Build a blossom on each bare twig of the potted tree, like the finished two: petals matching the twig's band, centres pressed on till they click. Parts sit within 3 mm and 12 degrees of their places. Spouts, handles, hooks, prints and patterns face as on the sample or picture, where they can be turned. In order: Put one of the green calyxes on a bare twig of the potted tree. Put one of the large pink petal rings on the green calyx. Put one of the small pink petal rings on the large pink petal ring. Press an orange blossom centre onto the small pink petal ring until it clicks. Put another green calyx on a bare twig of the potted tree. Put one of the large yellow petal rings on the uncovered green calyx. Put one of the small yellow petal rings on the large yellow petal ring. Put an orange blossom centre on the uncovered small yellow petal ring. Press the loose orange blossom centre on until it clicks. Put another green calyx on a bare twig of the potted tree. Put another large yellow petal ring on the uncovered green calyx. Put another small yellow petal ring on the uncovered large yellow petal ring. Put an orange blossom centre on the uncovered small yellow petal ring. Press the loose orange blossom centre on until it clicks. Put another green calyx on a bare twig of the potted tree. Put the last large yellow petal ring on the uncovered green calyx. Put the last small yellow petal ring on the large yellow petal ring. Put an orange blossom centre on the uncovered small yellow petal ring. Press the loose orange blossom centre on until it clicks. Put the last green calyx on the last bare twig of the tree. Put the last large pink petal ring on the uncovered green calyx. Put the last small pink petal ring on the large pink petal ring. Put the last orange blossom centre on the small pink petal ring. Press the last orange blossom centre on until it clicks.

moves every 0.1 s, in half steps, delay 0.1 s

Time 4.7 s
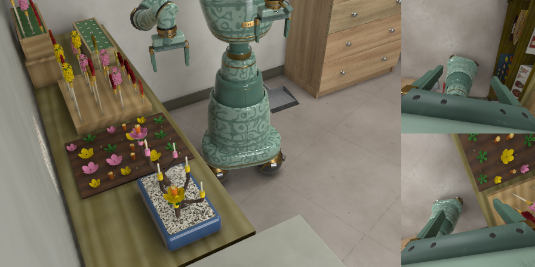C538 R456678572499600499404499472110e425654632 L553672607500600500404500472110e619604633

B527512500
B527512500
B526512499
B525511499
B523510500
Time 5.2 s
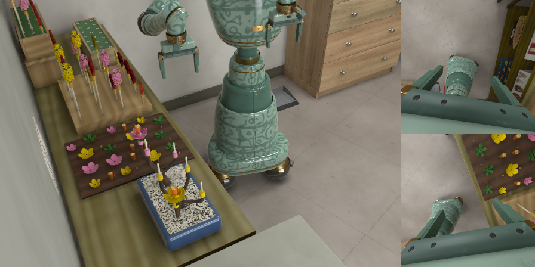C538 R465678560499600499404499472110e434654619 L562672595500600500404500472110e628604620

B522510501
B522510500
B521510500
B520509500
B519508500
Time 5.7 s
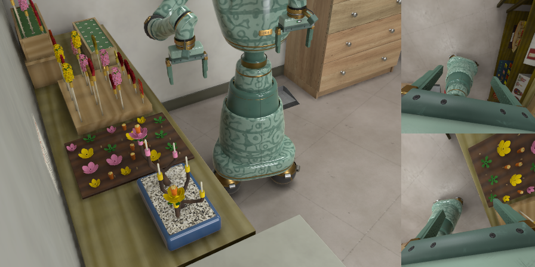C538 R472678550499600499404499472110e441654609 L569672585500600500404500472110e636604610

B518508500
B516508500
B515507500
B514506500
B512505500
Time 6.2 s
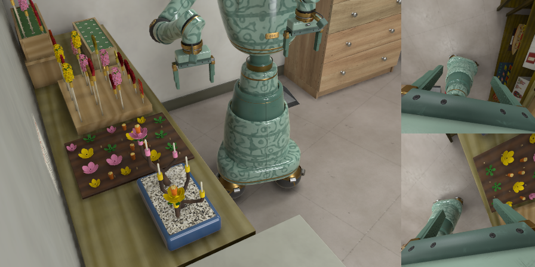C538 R478678542499600499404499472110e447654601 L575672577500600500404500472110e642604602

B511505500
R500498502 B510504500
B508504500
B507503500
B506503500
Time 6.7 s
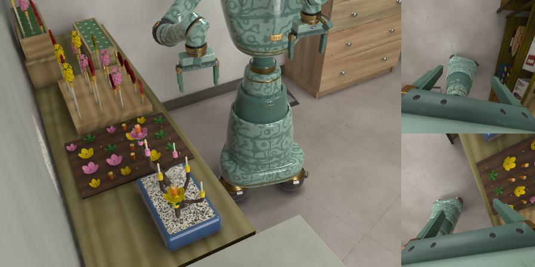C538 R481678537499600500404499472110e450654596 L578672572500600500404500472110e645604597

B504502500
B502501500
hold
hold
hold
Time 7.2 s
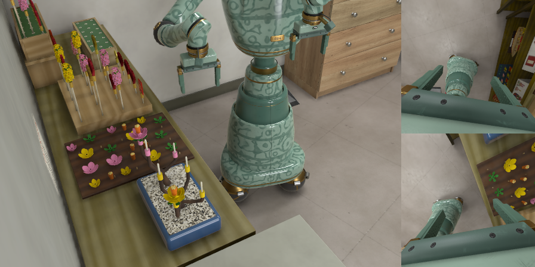C538 R482678536499600499404499472110e452654594 L579672571500600500404500472110e646604595

hold
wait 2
R496500499499498504500
R491504497495494509500
R489506494494488513500
R484508490491484518500
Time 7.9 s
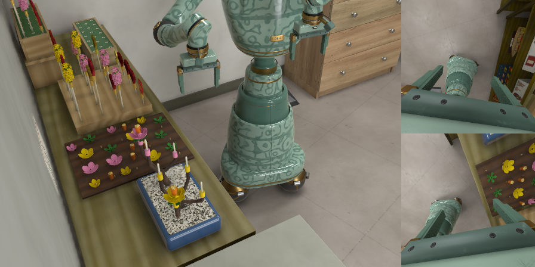C538 R481678536497600498405496470110e451653595 L579672571500600500404500472110e646604595

R479506485487480522500e490494504
R477508483486474526500e489492506
R477506479484468531500e489492506
R478506475483464535500e489494506
R481504471481460537500e487494506
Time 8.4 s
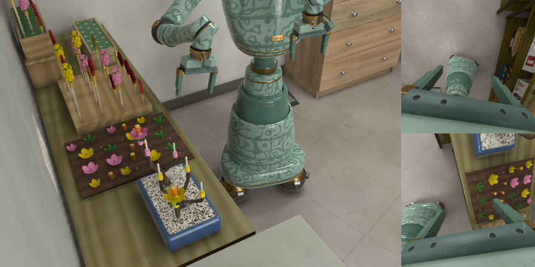C538 R476680531477596485416473453110e450652596 L579672571500600500404500472110e646604595

R487500468480454540500e485492508
R497498466478446542500e483492511
R509496466478440544500e484490513
R521496468478436544500e482490513
R536492468478432544500e480488513
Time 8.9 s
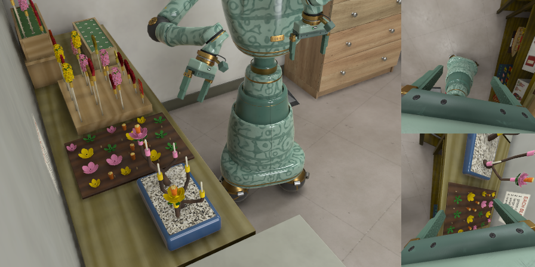C538 R474681523458578454459438433110e446650598 L579672571500600500404500472110e646604595

R545484467476428544500e480488513
R550462460471426547500e480484515
R552438456464426552500e478484516
R553410451457428559500
R560390454452428566500
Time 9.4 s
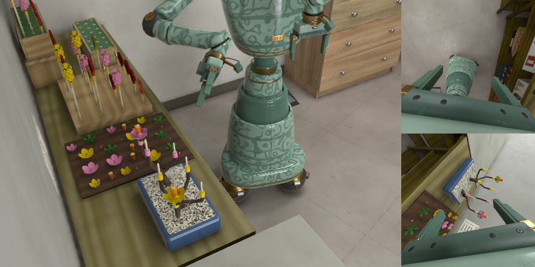C538 R485673513473546415531421447110e441647601 L579672571500600499404500472110e646604595

R568382469447430575500
R579386490444432582500
R590402508442434586500e484482513
R599426525443436590500e487486510
R603456539444438594500e491488505
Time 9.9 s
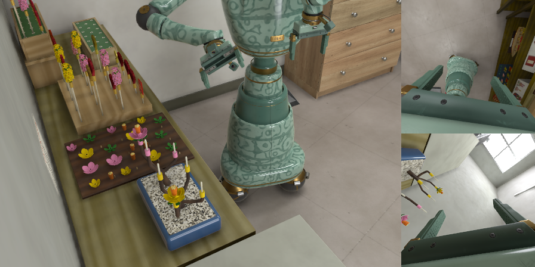C538 R504647507518499402589459517110e436641603 L579672571500600500404500472110e646604595

R602488547444440596500e494490501
R593518552444442598500e498492498
R577544555448444595500e498492498
R557562552455446590500e499492496
R534570547464450584500e499490496
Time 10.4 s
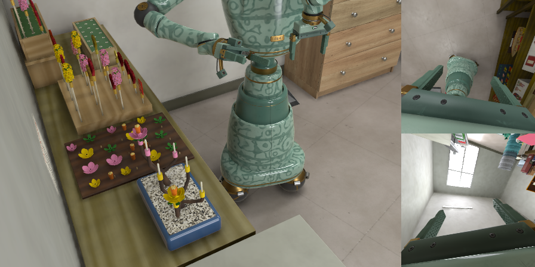C538 R529647520571497429562552559110e435638604 L579672571500600500404500472110e646604595

R510572541472452579500e497486494
R491568536477454572500
R473566533482456569500
R458562529486458567500
R446560529490458564500
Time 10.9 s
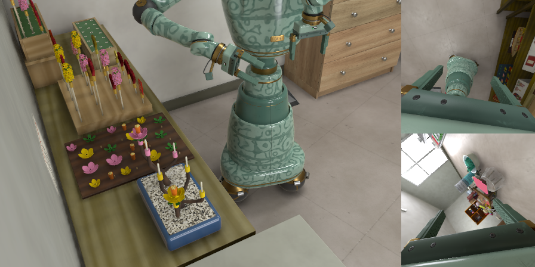C538 R530665530583538459487584552110e434635602 L579672571500600500404500472110e646604595

R433556526491460562500
R424548522493462558500
R418542519494464556500
R416532517496464553500
R411524516498466551500
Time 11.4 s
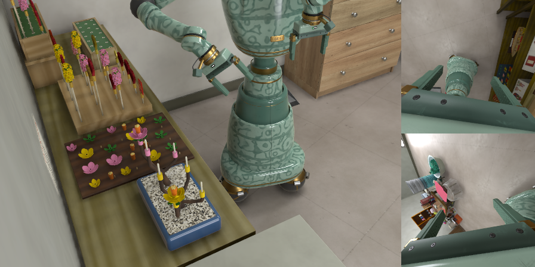C538 R513679536562576481430565530110e433629602 L579672571500600500404500472110e646604595

R413518513501470546500e500492498
R412512509501474544500e500496500
R418506509502476540500
R424500508502476536500
R430496507503480532500
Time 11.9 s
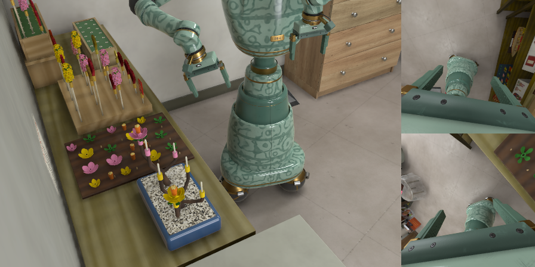C538 R490683539530595493405531508110e432627602 L579672571500600500404500472110e646604595

R436494504503482530500
R446494504504484526500
R454494503503488522500
R462492502502490516500
R470492503502492512500
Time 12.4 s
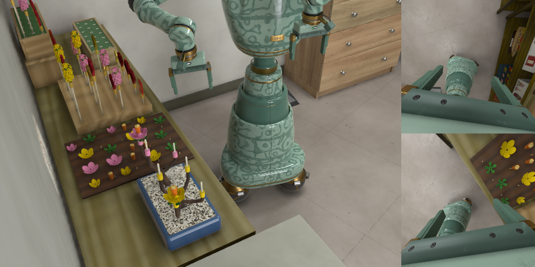C538 R475682540507600499400507493110e432624601 L579672571500600500404500472110e646604595

R480494503501494508500
R490498502501498506500
hold
hold
hold
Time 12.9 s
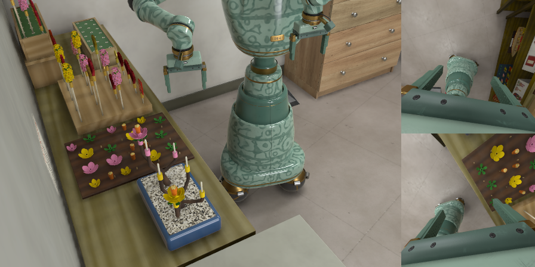C538 R470681540500600500401500489110e432624601 L579672571500600500404500472110e646604595

hold
B502500499
B503501497
B505501496
B506502495
B507502494
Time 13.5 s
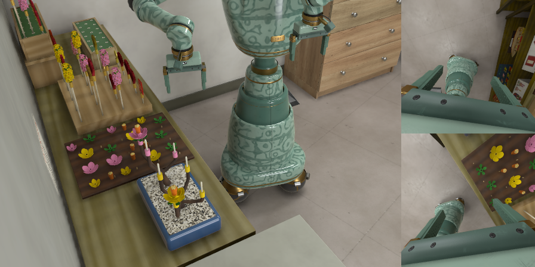C538 R470681540500600500401500489110e432624601 L579672570500600499404500473110e646604594

B509502492
B510502491
B512503490
B513503489
B515504487
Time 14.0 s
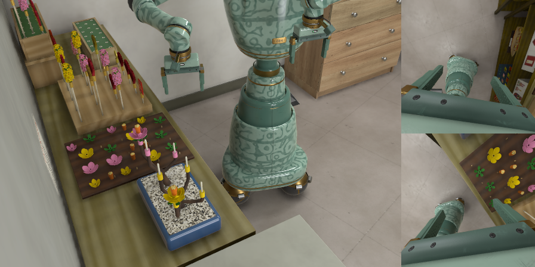C538 R468681538500600500400500493110e432624600 L578672564500600499403500476110e646604587

B516504486
B517504485
R500498500 B518504485
B519505484
B521505482
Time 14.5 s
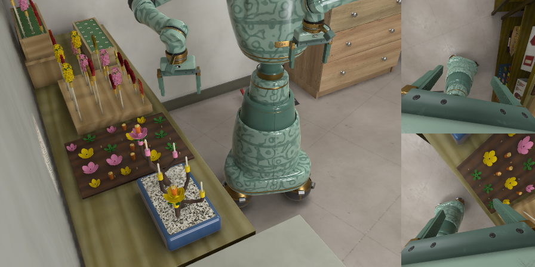C538 R465681534500600500400500498110e432624599 L576672555500600499402500481110e645604574

B522505481
B523505480
B524505480
B525506479
B526506478
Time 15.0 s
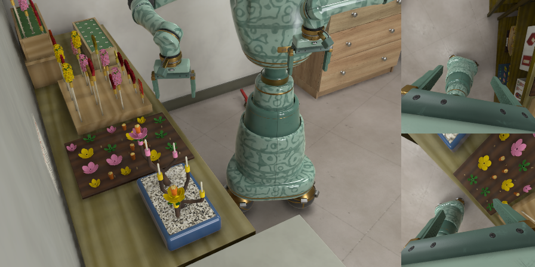C538 R460681529500600500400500505110e433624596 L573672542500600499401500488110e644604557

B527506477
B527506476
B528507476
B529507475
B529507475
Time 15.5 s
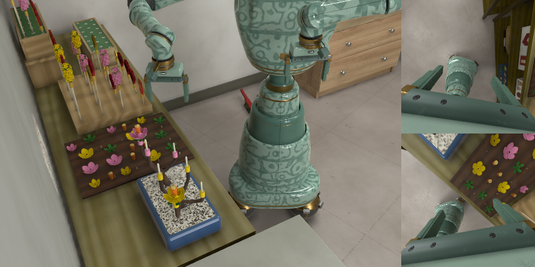C538 R455681525500600500401500513110e433624593 L568672528500600499400500496110e640604537

B530507474
B531507474
B531507473
B531507473
B532507473
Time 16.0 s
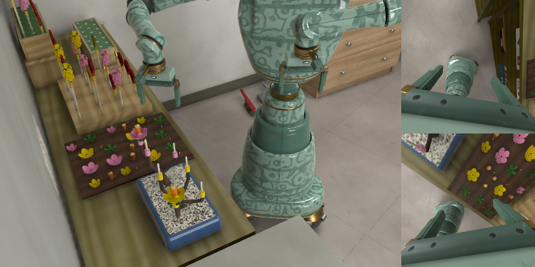C538 R448681520500600500403500523110e433624590 L562672512500600500400500506110e634604515

B532507473
B532507472
B532507472
B532507473
B533507473
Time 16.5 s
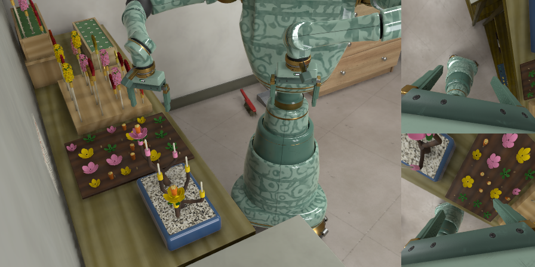C538 R441681515500600500405500532110e432624587 L553672497500600499401500516110e625604492

B532507473
B532507473
B531507473
B531507473
B531507473
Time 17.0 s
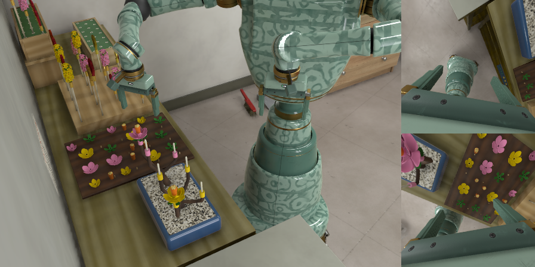C538 R433681511500600500409500541110e431624584 L542672482500600499403500525110e613604470

B530507474
B530507475
B529507475
B528507476
B528506476
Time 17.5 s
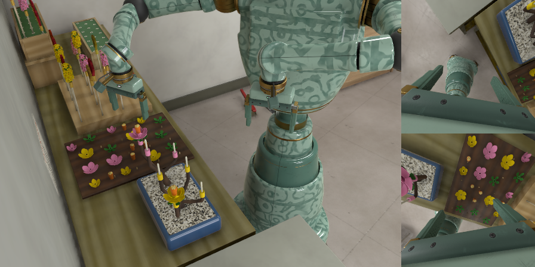C538 R425681509500600500413500550110e431624581 L531672469500600499406500534110e601604450

B527506477
B526506477
B525506478
B524506479
B523505481
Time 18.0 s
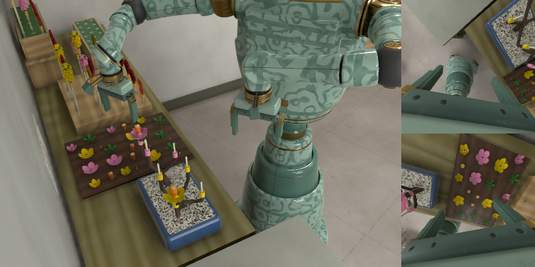C538 R418681507500600500418500557110e429624578 L521672459500600499409500542110e588604434

B522505481
B521505482
B520505483
B519504484
B518504485
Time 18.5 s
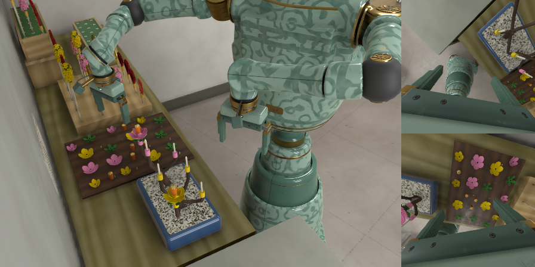C538 R412681506500600500421500562110e428624576 L512672451500600499412500548110e577604422

B516504486
B515504487
B514503488
B512503490
B510503491
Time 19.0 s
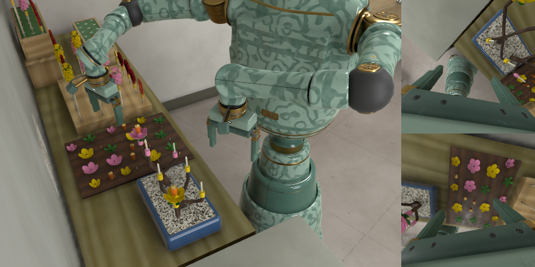C538 R408681505500600500425500566110e427624575 L505672446500600499414500552110e568604413

B509502492
B508502493
B507502495
B505501496
B504501497
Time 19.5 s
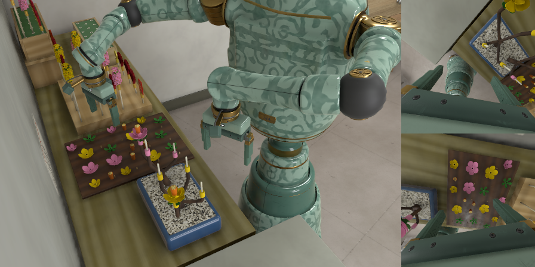C538 R406681505500600500426500567110e427624574 L501672443500600499416500554110e564604408

hold
hold
hold
hold
hold
hold
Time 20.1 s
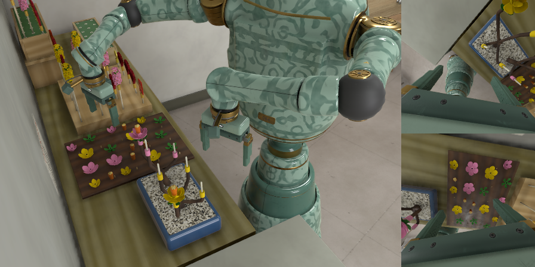C538 R406681505500600500426500568110e427624573 L500672442500600499416500554110e563604407

R493514517500496500460 L543500491500492500500
R485534535500490500460 L586498483500484500500
R483564545500486500460 L610498479500482500500
R482584543498482500472 L608498479500482500500
R480600543500480500500 L606500480500482498500
R482602541500480500500 L606500480500480498500
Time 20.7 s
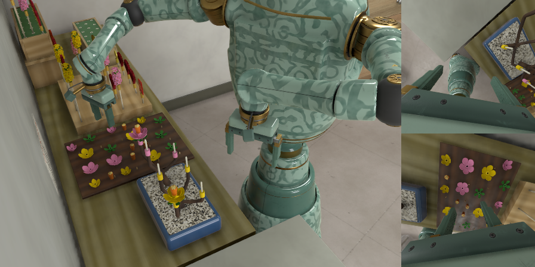C538 R402693512500600500420500560052e429625578 L520671439499600499410500544110e581603401

R485598537500482502500 L608500479500480498500
R488588530498484502500 L610500479500480500500
R491572522498488502500 L608500479500482498500
R494554515498490500500 L601500482502482498500
R495528509 L565500488
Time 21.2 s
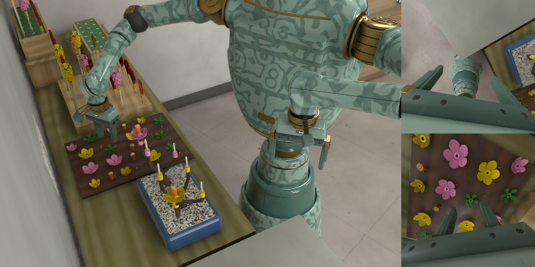C538 R398717521500600500412500548052e430632578 L547672433499600499404499528110e611604401

L528500496500496498500
R500500500500500502500
R500500500
hold
hold
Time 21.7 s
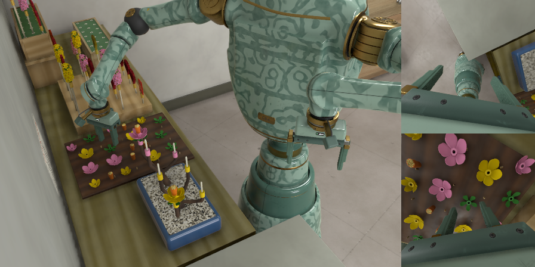C538 R397721522500600500411500545052e431634578 L555672432500600499403500523110e621605403

hold
R500520500
R500540502
R502544502
R502534502
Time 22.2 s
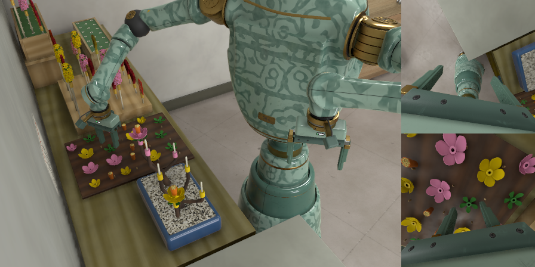C538 R397725522500600500411500545052e431636577 L555672432500600499403500523110e621605403

R500520502
R500506500500500500500
hold
R502498500500500500497
hold
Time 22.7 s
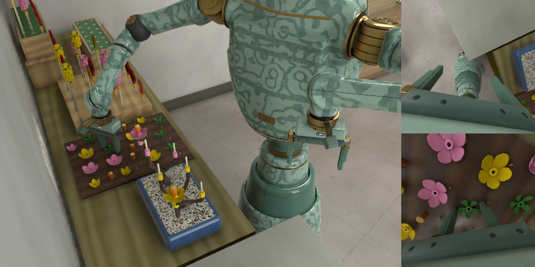C538 R398730522500600500411500545052e431638575 L555672432500600499403500523110e621605403

R500500500500500500497
hold
R500498500500500500497
hold
R500498502500500500497
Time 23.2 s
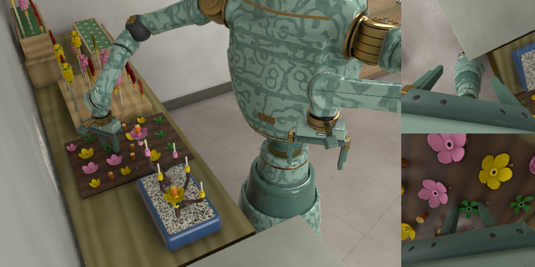C538 R398730522500600500411500545044e431638575 L555672432500600499403500523110e621605403

hold
R500500500
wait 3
R502472500500502500500
R508446499500506500500
R529426489500512500500
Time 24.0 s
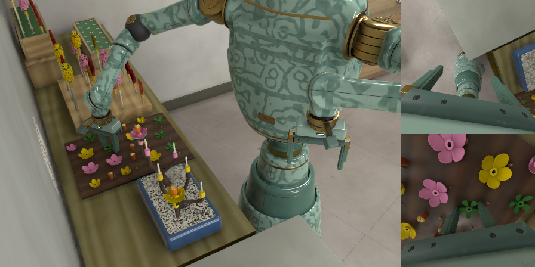C538 R398728522500600500411500546043e431638576 L555672432500600499403500523110e621605403

R554420482500516500500
R571422473500520500500
R578426470500522498500
R582432465502520498500
R584434465502520498500
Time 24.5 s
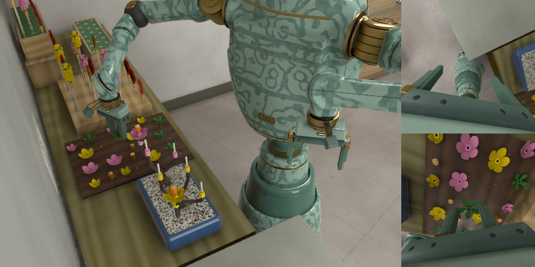C538 R411709517499600500419500558043e431628582 L555672432500600499403500523110e621605403

R585436461500520498500
R583438459500522498500
R584442457500522498500
R584444453502520500500
R585448448502520500500e481508440
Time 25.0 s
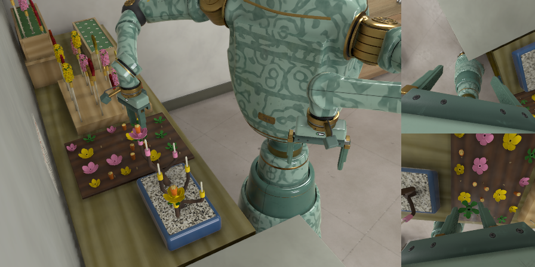C538 R432693507500600500431500573043e429627579 L555672432500600499403500523110e621605403

R582450443500520498500
R577456437500522498500
R573462432502520498500
R561476424502520500500
R545490422500518500500
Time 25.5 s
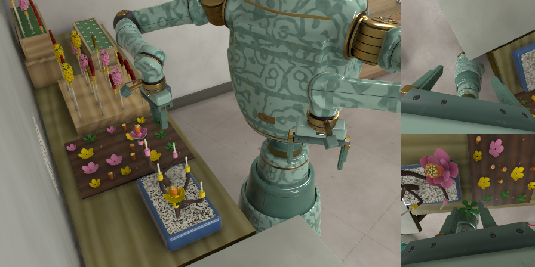C538 R453681492500600500445500584043e425629558 L555672432500600499403500523110e621605403

R524504434500514500500
R507510450498510498500
R500510472498506498500
hold
hold
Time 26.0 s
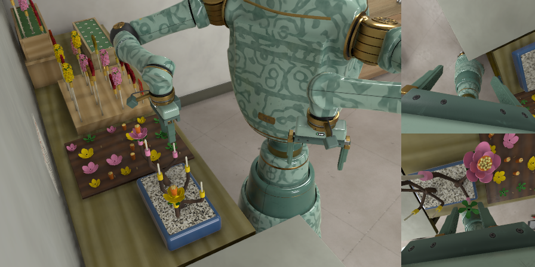C538 R459681477500600500455500590043e426631541 L555672432500600499403500523110e621605403

hold
hold
R509506503
R517514505
R517520505
R511520504
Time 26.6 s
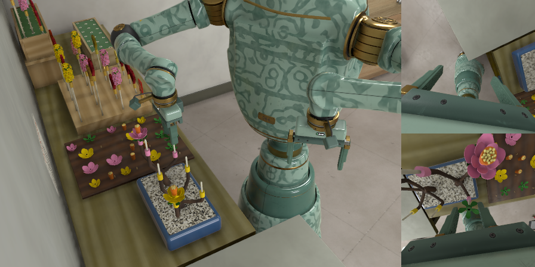C538 R461683477500600500455500589043e426632540 L555672432500600499403500523110e621605403

R504518501
R502514502
R500510500
R500512502
R500520500
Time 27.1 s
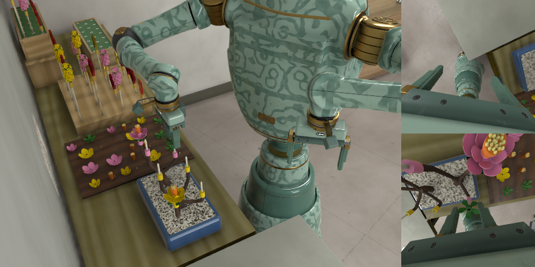C538 R462687477500600500455500590043e427635541 L555672432500600499403500523110e621605403

R500530500
R502532500e509526503
R502532502
R500524500
R500516500500500500509
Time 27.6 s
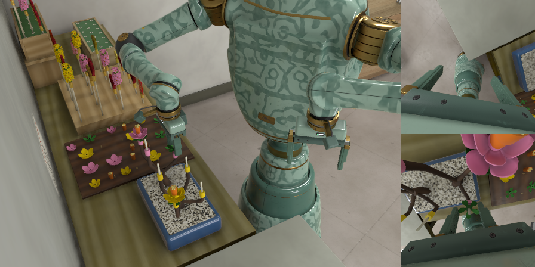C538 R462695477500600500455500590043e428640541 L555672432500600499403500523110e621605403

R500508500
hold
hold
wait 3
R500472502500500500508
R500442502500502500500
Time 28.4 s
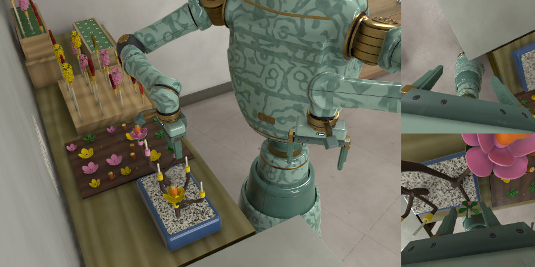C538 R462696477500600500455500590052e429641542 L555672432500600499403500523110e621605403

R496412501500504502500
R488398504500508502500
R469396507500510500500
R450404514502510500500e486440524
R426424519502510500500
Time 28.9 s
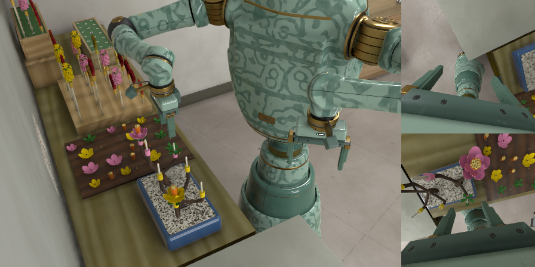C538 R457672478500600499461500592060e425626541 L555672432500600499403500523110e621605403

R410444522500508500500
R396466524500510500500
R393486527500510500500
R389504527500510500500
R391518527500510500500
